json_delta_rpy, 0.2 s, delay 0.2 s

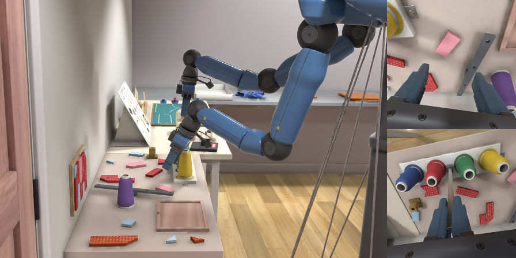R 695 -31 246, 10 7 -99, -59 80 -1, 10. L 585 217 115, 41 14 -90, -33 95 -1, 72. Base. Camera -402 1596 646, 53 -82 -23, -84 -55 2

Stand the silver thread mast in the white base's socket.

{"right": {"grip": 0.00}}
